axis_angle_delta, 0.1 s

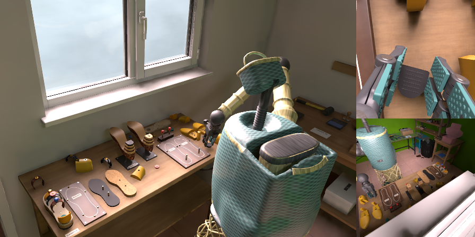R 545 -144 46, 28 -5 -96, -15 -99 0, 36. Base. Camera -711 884 1151, 73 -46 -51, -49 -87 7

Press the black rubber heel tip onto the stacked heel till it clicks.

position: 0.1 0.7 5.2; rotation: 0.06 -0.08 1.00 0.8; gripper: 0.0
